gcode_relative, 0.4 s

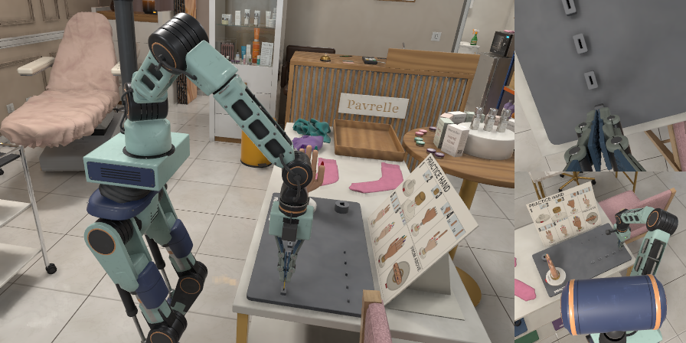R 475 -239 68, 0 -1 -100, 100 0 0, 1. Base. Camera 497 -1003 693, -13 90 -42, 99 16 5

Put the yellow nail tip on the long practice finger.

G91 G1 X6.1 Y69.9 Z49.1 A-0.1 B-0.4 C-11.4 S0.0
